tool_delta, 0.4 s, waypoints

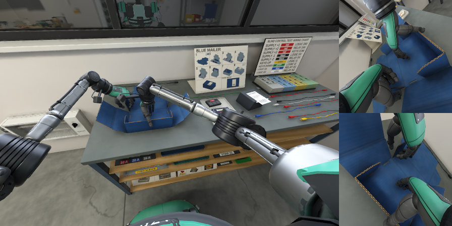R -107 459 398, 16 93 -33, -36 37 86, 96, tips 14 -9 124, 21 106 124, 5 109 125, -13 107 122, -28 104 102. L -241 439 484, -8 99 15, -94 -2 -35, 24, tips 15 -29 123, 21 -68 125, 4 -68 124, -12 -71 122, -28 -73 109. Base. Head -12 41. Camera 498, 1 71 70, 100 -2 0

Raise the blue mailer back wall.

R497505516502500500491t500515503i500500500m500503500r500500500l500500499 L457494510499491496507t500505501i500498500m500499501r500499500l500499500 B500500500
